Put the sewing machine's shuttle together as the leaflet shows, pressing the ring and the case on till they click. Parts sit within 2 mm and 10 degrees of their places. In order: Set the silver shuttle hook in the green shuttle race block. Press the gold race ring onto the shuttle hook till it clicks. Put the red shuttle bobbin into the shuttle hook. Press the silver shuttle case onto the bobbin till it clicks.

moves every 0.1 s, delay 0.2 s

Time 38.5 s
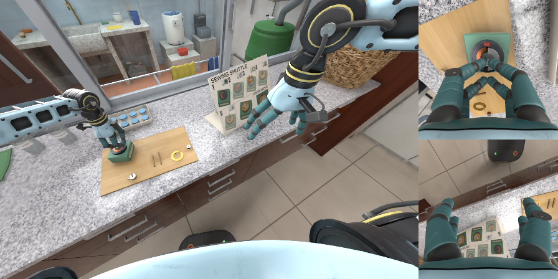C552 R543570314500600500401500485112t519434631i519566631m481566631r481434631e605507269 L401624340500600500490501599001t519507631i519489631m481492631r481505631e387546268

hold
L502499499500499500500
L503500499499498500500t500496499i500509496
L502501499495498500500
L501502500491499499500
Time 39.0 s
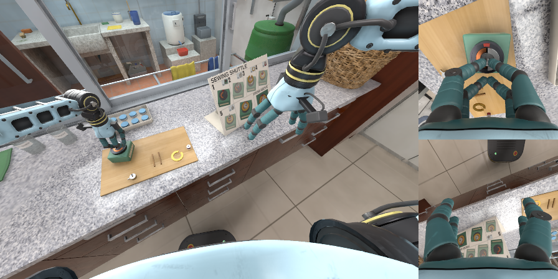C552 R543570314500600500401500485112t519434631i519566631m481566631r481434631e605507269 L401625340500600500489500599001t519507631i519489631m481492631r481505631e387546268

L501503501487499498500
L501503501487500498500
L501504500490500499500
L501503500
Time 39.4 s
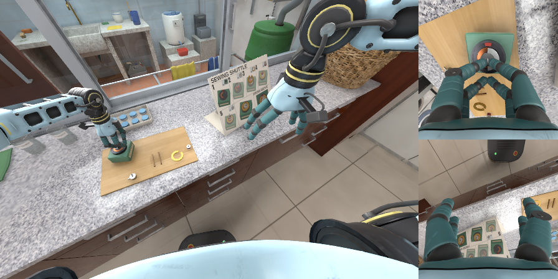C552 R543570314500600500401500485112t519434631i519566631m481566631r481434631e605507269 L401626340502599489487511599001t519507632i519490631m481492631r481505631e391547273

L501502500
L500501501501500501500
L499501500504500501500
L500501499508500501500
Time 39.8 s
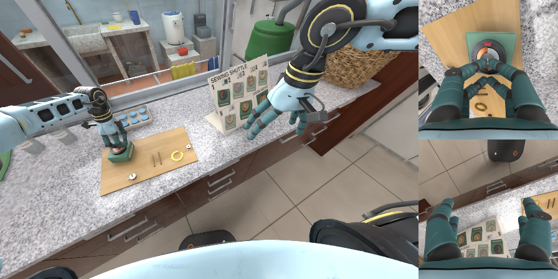C552 R543570314500600500401500485112t519434631i519566631m481566631r481434631e605507269 L402627341502598482488518598001t519508632i519490631m481492631r481505631e395549277

L500501497510500501500
L501501496511500501500
L501502496510500501500
L501502496508500501500
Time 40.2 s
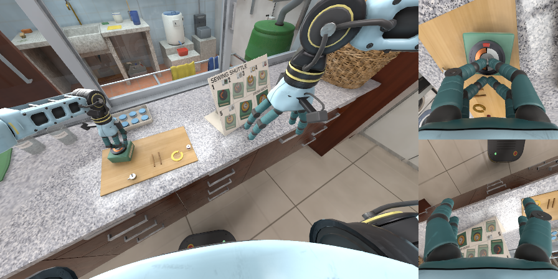C552 R543570314500600500401500485112t519434631i519566631m481566631r481434631e605507269 L401627341501600491487509599001t519507632i519490631m481492631r481505631e392548274

L501501497505500500500
hold
hold
hold
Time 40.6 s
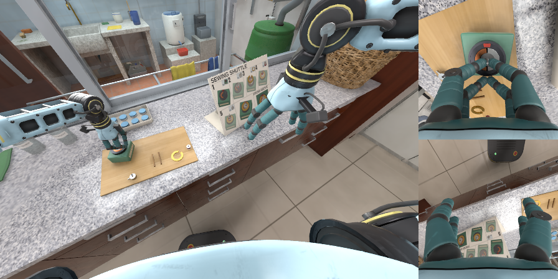C552 R543570314500600500401500485112t519434631i519566631m481566631r481434631e605507269 L402628340500600499487501599001t519507632i519490631m481492631r481505631e388547270

hold
hold
Lt500498499i500504499m500503499r500497499
L500499499t500499500i500499500m500499500r500500501
Lt500502500i500498500m500498500r500502500
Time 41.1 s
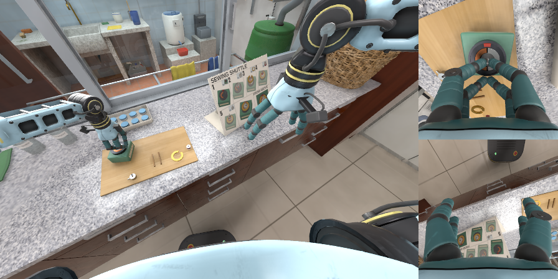C552 R543570314500600500401500485112t519434631i519566631m481566631r481434631e605507269 L402628340500600500487500599001t519507632i519490631m481492631r481505631e388547269

Lt500504500i500496500m500496500r500504500
Lt500509499i500493499m500494499r500509499
Li500494500m500495500
Li500499500
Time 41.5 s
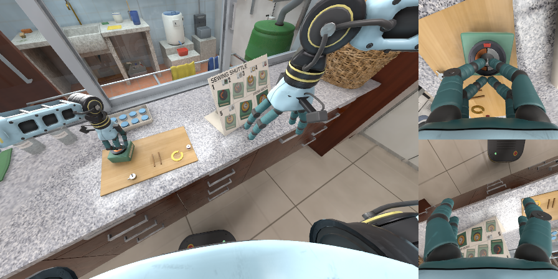C552 R543570314500600500401500485112t519434631i519566631m481566631r481434631e605507269 L402628340500600500487500599004t519508632i519488631m481491631r481506632e388547269

Lt500501500
hold
hold
L500497498t500499500
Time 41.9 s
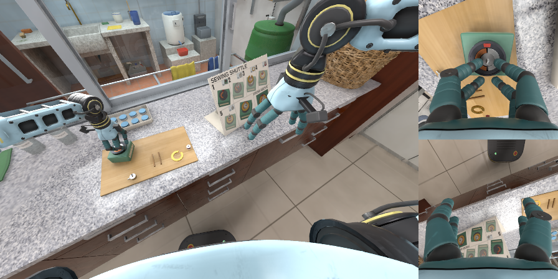C552 R543570314500600500401500485112t519434631i519566631m481566631r481434631e605507269 L402628340500600500487501599015t519516631i519484631m481486631r481514631e388547269

L500496498
L500493499
L501491499
L501489499e501492499
L503488499
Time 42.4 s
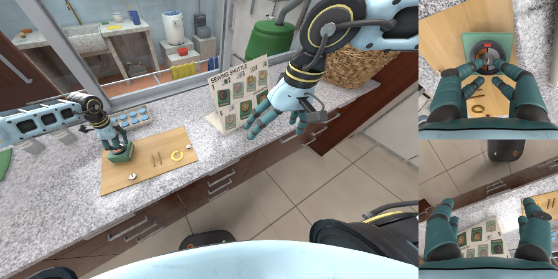C552 R543570314500600500401500485112t519434631i519566631m481566631r481434631e605507269 L402627340500600500487500599014t519515631i519485631m481486631r481515631e387547269

L510487498500502500500t500512500i500488500m500488500r500512500
L521486498500507500500t500520500i500480500m500480500r500520500
L534489497500516500500i500482500
L544493497500527500500
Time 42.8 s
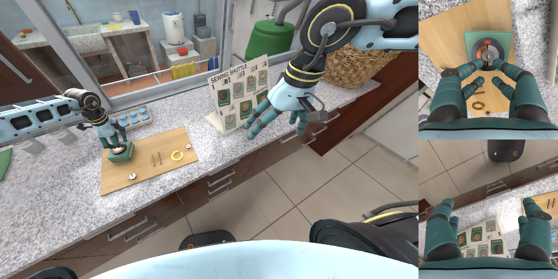C552 R543570314500600500401500485112t519434631i519566631m481566631r481434631e605507269 L403623340500600500488500599017t519517631i519483631m481484631r481516631e387544269

L550498496500538500500
L553502496500546500500
L554506496500552500500
L553511496500554499500
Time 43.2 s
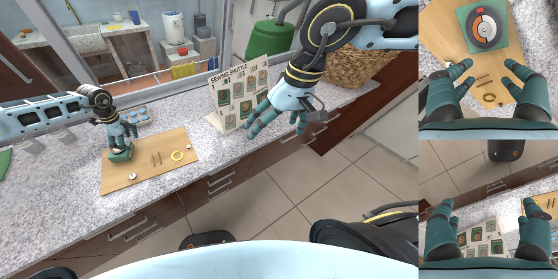C552 R543569314500600500401500485112t519434631i519566631m481566631r481434631e605507269 L416621340500600500515500599052t519535631i519466631m481466631r481534631e390543271

L552515496500555499500e521506521
L551517496500555499500e523506521
L550519496500556499500
L550519496500556499500
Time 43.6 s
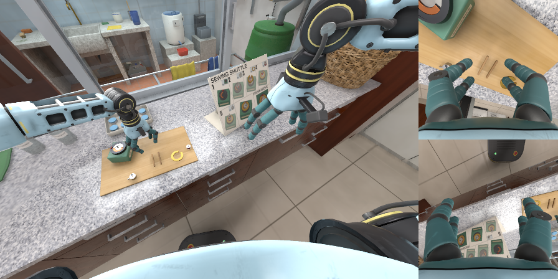C552 R543570314500600500401500485112t519434631i519566631m481566631r481434631e605507269 L434624339500600499570501572053t519535631i519466631m481466631r481534631e395544277

L547519496501553499500
L544517496501548499500
L536514496501539499500
L526510497500529499500
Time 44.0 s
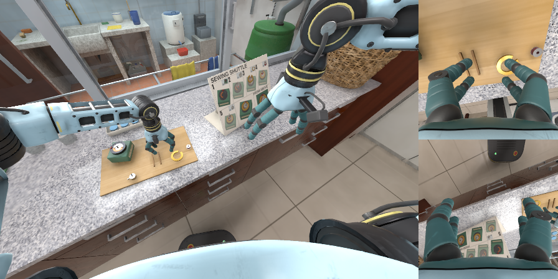C552 R543569314500600500401500485112t519434631i519566631m481566631r481434631e605507269 L450630338500600499599500514053t519535631i519466631m481466631r481534631e404547284

L515506498500518499500
hold
L502501498
hold
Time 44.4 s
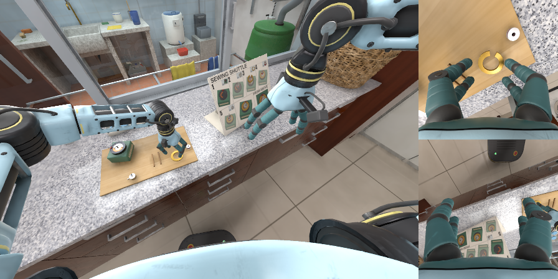C552 R543569314500600500401500485112t519434631i519566631m481566631r481434631e605507269 L461635337500600499597500476053t519535631i519466631m481466631r481534631e410550288

hold
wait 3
L499499499
hold
hold
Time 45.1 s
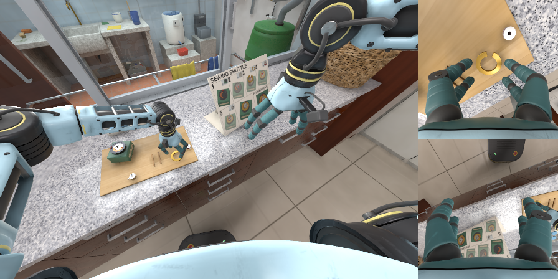C552 R543569314500600500401500485112t519434631i519566631m481566631r481434631e605507269 L461635337500600500596499473053t519535631i519466631m481466631r481534631e410551288

L499504498
L500509498
L500512498
L500512498
L500511498
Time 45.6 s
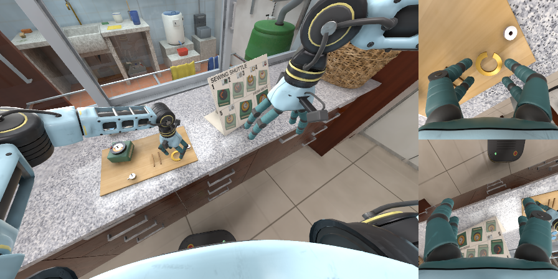C552 R543569314500600500401500485112t519434631i519566631m481566631r481434631e605507269 L461637337501600499596499473053t519535631i519466631m481466631r481534631e410551288

L500510498
L500509499
L500507499
L500505499
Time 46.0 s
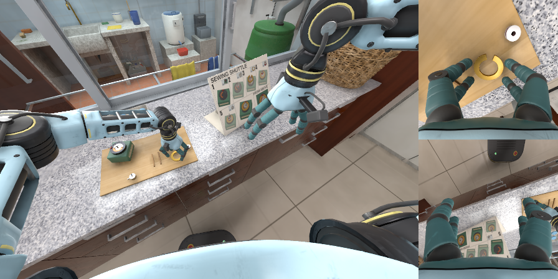C552 R543569314500600500401500485112t519434631i519566631m481566631r481434631e605507269 L461641337500600499596499473053t519535631i519466631m481466631r481534631e411553289

hold
hold
Lt500495500i500505500m500505500r500495500
hold
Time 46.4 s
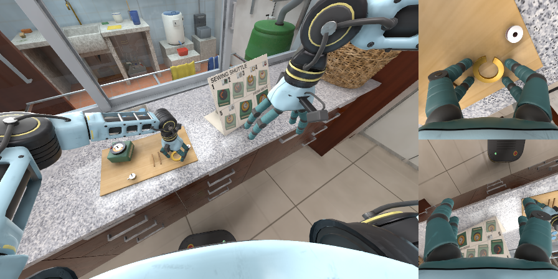C552 R543569314500600500401500485112t519434631i519566631m481566631r481434631e605507269 L462642337500600499596499473053t519535631i519466631m481466631r481534631e411555289

Lt500495500i500505500
Lt500495500i500505500m500505500r500495500
Lt500495500i500505500m500505500r500495500
Lt500495500i500505500
Lt500499500i500502500m500501500r500499500
Lt500495498i500508498m500508498r500493498
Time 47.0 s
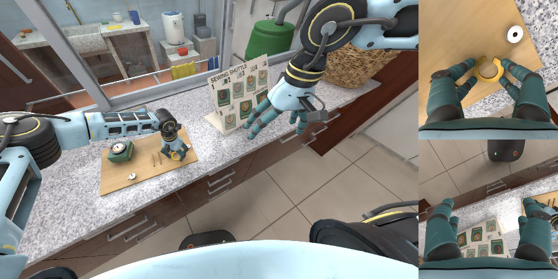C552 R543569314500600500401500485112t519434631i519566631m481566631r481434631e605507269 L462642337500600500596499473040t519527631i519471632m481471631r481528631e411555289

Li500509498m500509498r500492498
L499498498t500494498i500510497m500510498r500491498
L500495498
L500491498t500496500i500508499m500507499r500493499
L500487499t500495499i500508498m500508498r500492498
L499483499t500494499i500509498m500509498r500490498
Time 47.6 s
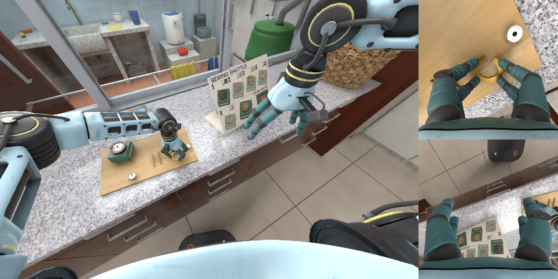C552 R543569314500600500401500485112t519434631i519566631m481566631r481434631e605507269 L461642337500600500596499473031t519524630i519477630m481477630r481524630e411554289

L499482499t500493498i500511497m500510497r500489497
L500484499i500512497m500512497r500487497
L500488499t500491498i500513496m500513496r500486496e502492501
Li500514496
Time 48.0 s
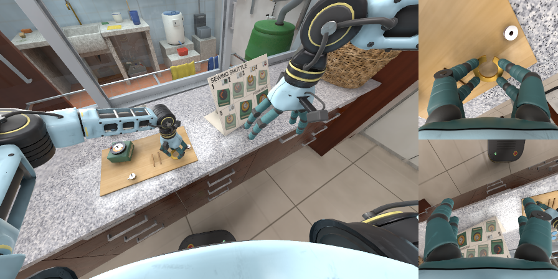C552 R543569314500600500401500485112t519434631i519566631m481566631r481434631e605507269 L461637337500600500596499473031t519524630i519477630m481477630r481524630e410552288

L500496499
hold
hold
hold
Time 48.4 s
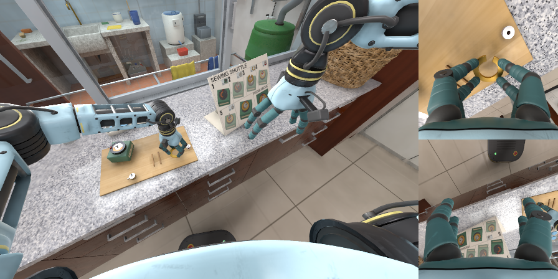C552 R543569314500600500401500485112t519434631i519566631m481566631r481434631e605507269 L462634337501600500596499473030t519523630i519477630m481477630r481523630e410549288

L496498499500497500500t500492498i500513496m500512496r500487496
L491497499500493500500t500494498i500510497m500510497r500489497
L483494500500486500500t500495499i500509498m500509498r500491498
L476491500500479501500i500508498m500508498r500492498
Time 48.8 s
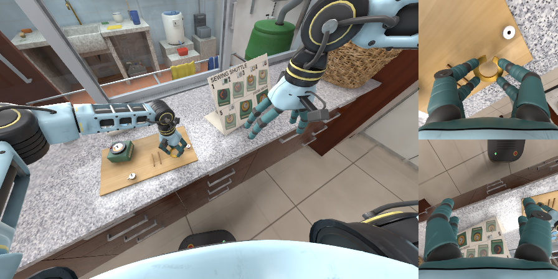C552 R543569314500600500401500485112t519434631i519566631m481566631r481434631e605507269 L461633337500600499597499475030t519523630i519477630m481477630r481523630e410549288

L466487500500470501500t499496499i500507498m500507498r500493498
L459484500500462500500m500506498
L453482500500457500500i500506498
L451482500500455500500t500497499r500494498
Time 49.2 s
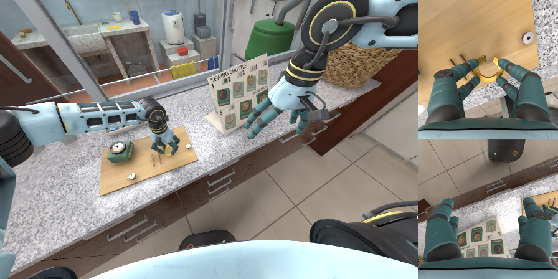C552 R543569314500600500401500485112t519434631i519566631m481566631r481434631e605507269 L452630337500600500600500502030t519523630i519477630m481477630r481524630e405547285

L450482501500454501500m500505499
L450483501500454501500i500506499r500494499
L449486501500454501500e482491481
L449489500500454500500
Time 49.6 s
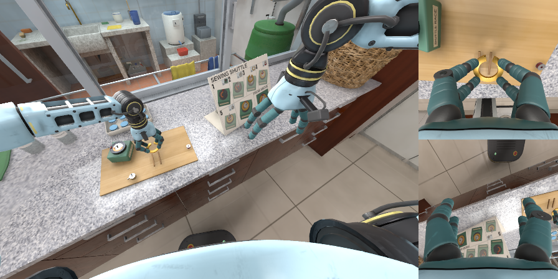C552 R543569314500600500401500485112t519434631i519566631m481566631r481434631e605507269 L436624338500600500585500552030t519523630i519477630m481477630r481524630e396545278

L448493501500454500500i500505499
L448496501499454500500
L448498501499455501500
L450499501500457501500
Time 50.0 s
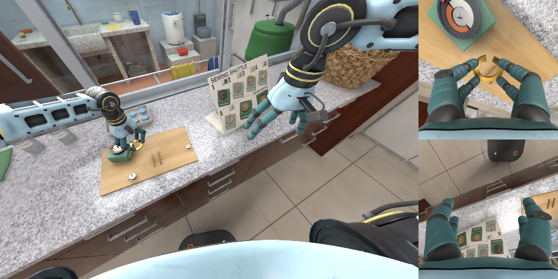C552 R543570314500600500401500485112t519434631i519566631m481566631r481434631e605507269 L418621338501600500546500589030t519523630i519477631m481477630r481523631e390543271

L456502500500462501500
L464504500500468501500
L476506499500476501500
L486506499500484501500
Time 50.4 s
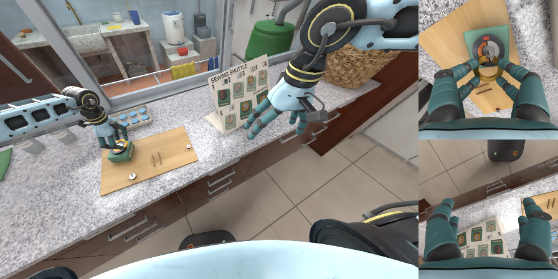C552 R543570314500600500401500485112t519434631i519566631m481566631r481434631e605507269 L402622339501600500498500600030t519523630i519477631m481477630r481523631e387544267

L494504499
hold
hold
hold
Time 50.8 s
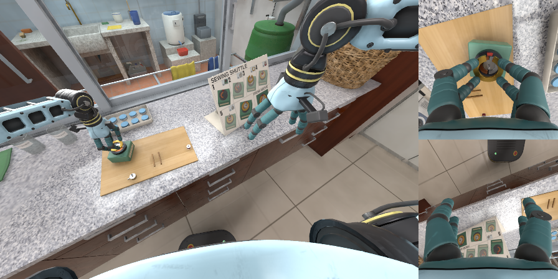C552 R543569314500600500401500485112t519434631i519566631m481566631r481434631e605507269 L397624339500600499480501598030t519523630i519477631m481477630r481523631e386546267

hold
hold
L502499499
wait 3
L501501499500498500500
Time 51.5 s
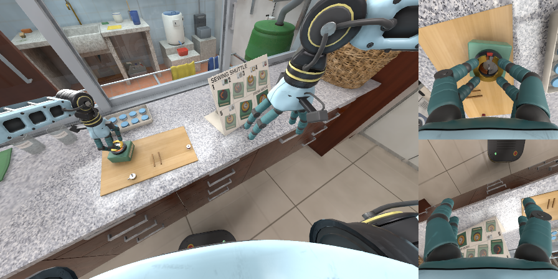C552 R543569314500600500401500485112t519434631i519566631m481566631r481434631e605507269 L397624339500600500480500598030t519523630i519477631m481477630r481523631e386546267

L501503499
L501504499
L501505499
L500505499
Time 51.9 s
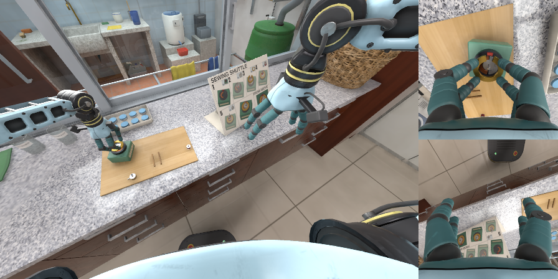C552 R543569314500600500401500485112t519434631i519566631m481566631r481434631e605507269 L397624339500600499479501598030t519523630i519477631m481477630r481523631e386546267

L500504499
L500503499
L501502499
hold
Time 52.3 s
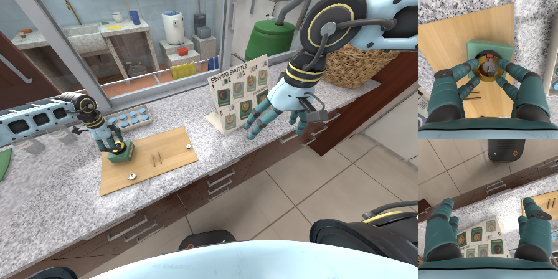C552 R543570314500600500401500485112t519434631i519566631m481566631r481434631e605507269 L397626339500600499478501598030t519523630i519477631m481477630r481523631e386547267

hold
L501500498r500495499
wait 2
L500503499t499496499i500507498m500507498r500493498
L500505499t499492498i500513496m500512496r500487496
L500508499i500514496m500513496r500486496
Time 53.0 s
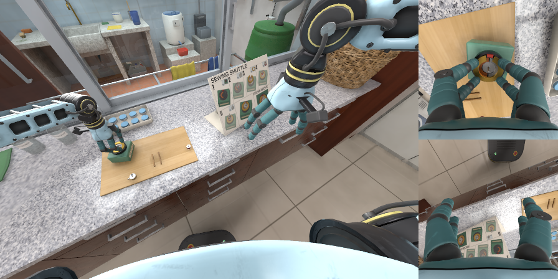C552 R543570314500600500401500485112t519434631i519566631m481566631r481434631e605507269 L397627339500600500478500598030t519523630i519477631m481477630r481523631e386547267

L500510499
L500512499
L500513499
hold
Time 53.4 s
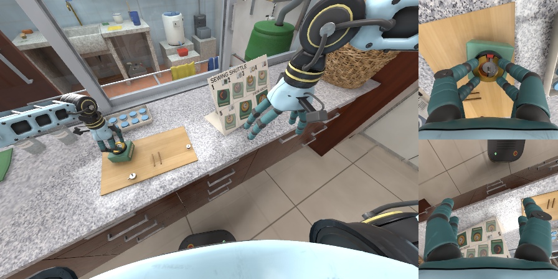C552 R543570314500600500401500485112t519434631i519566631m481566631r481434631e604507270 L397627340500600500478500598030t519523630i519477630m481477630r481523631e386547269

hold
L500508499
L500504499
L500501499
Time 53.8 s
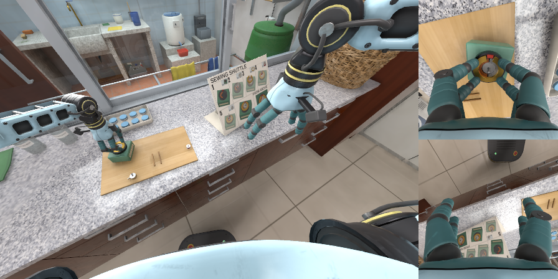C552 R543570315500600500401500485112t519434631i519566631m481566631r481434631e604507271 L397628340500600500478500598030t519523630i519477630m481477630r481523631e386548269

L501498499
L501497499
hold
L501496498
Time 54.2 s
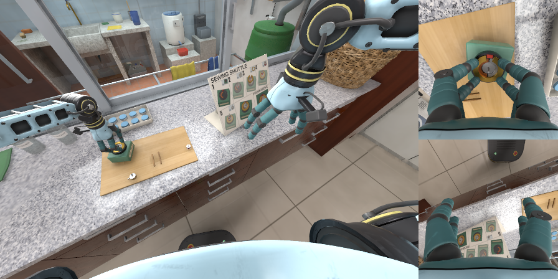C552 R543569314500600500401500485112t519434631i519566631m481566631r481434631e605507270 L397627339500600500478500598030t519523630i519476631m481477630r481523631e386547268

hold
hold
hold
L501497499t500496499i500508498m500508498r500492498
